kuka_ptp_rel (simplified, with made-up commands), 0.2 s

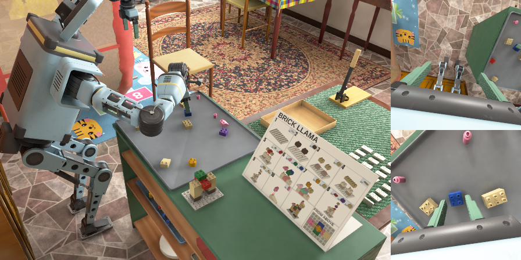R joints 92 60 -55 110 69 -99 64, 520 -353 47, 18 -7 -98, -37 -93 0, 43. L joints 156 14 -87 89 123 -101 79, 432 17 317, 0 0 -100, 0 -100 0, 110. Torso joints 332. Base. Camera -220 -1573 1036, 43 66 -62, 84 -54 0

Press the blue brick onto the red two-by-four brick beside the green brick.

R: PTP_REL {A1 -1.27, A2 -0.04, A3 -0.44, A4 -0.30, A5 -1.06, A6 1.43, A7 -0.36}
